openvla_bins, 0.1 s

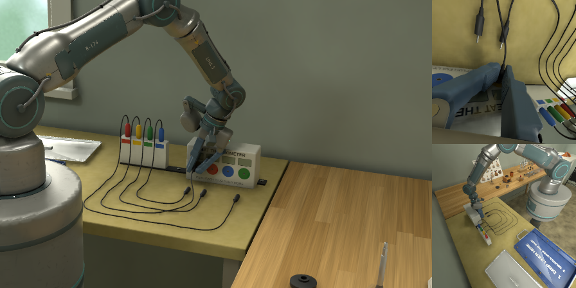R -64 66 1900, -39 82 41, -89 -46 8, 9. Base. Camera 1636, 4 -94 -35

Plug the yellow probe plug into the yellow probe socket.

128 128 128 128 128 128 60 128 128 128
